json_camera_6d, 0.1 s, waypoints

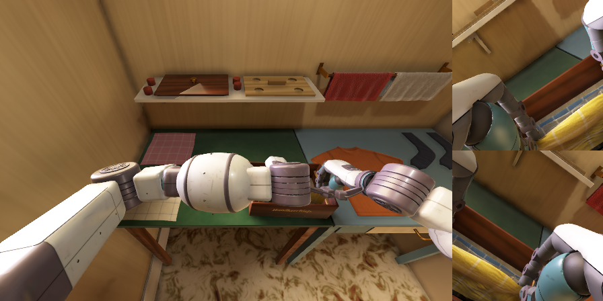R 341 130 607, 0 63 78, 2 -78 63, 0, tips 22 54 150, 30 70 153, 6 67 152. L 162 121 614, 0 63 78, -6 77 -63, 0, tips 22 -49 153, 33 -63 155, 6 -59 154. Base. Head 0 46. Camera 683, 0 -70 -72
{"right": {"position": [0.341, 0.130, 0.607], "rotation": [-1.000, -0.014, 0.017, 0.022, -0.775, 0.631], "gripper": 0.000, "thumb": [0.022, 0.054, 0.150], "index": [0.030, 0.070, 0.153], "middle": [0.006, 0.067, 0.152]}, "left": {"position": [0.162, 0.121, 0.614], "rotation": [0.998, 0.050, -0.035, -0.061, 0.774, -0.630], "gripper": 0.000, "thumb": [0.022, -0.049, 0.153], "index": [0.033, -0.063, 0.155], "middle": [0.006, -0.059, 0.154]}, "base": [0.000, 0.000, 0.000], "head": [-0.002, 0.798]}

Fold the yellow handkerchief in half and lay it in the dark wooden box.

{"right": {"position": [0.341, 0.147, 0.619], "rotation": [-1.000, -0.014, 0.018, 0.022, -0.776, 0.630], "gripper": 0.000, "thumb": [0.024, 0.069, 0.144], "index": [0.029, 0.057, 0.148], "middle": [0.006, 0.065, 0.150]}, "left": {"position": [0.162, 0.137, 0.626], "rotation": [0.998, 0.049, -0.036, -0.061, 0.775, -0.630], "gripper": 0.000, "thumb": [0.025, -0.073, 0.143], "index": [0.029, -0.047, 0.147], "middle": [0.007, -0.052, 0.150]}, "base": [0.001, 0.000, 0.000], "head": [-0.005, 0.799]}
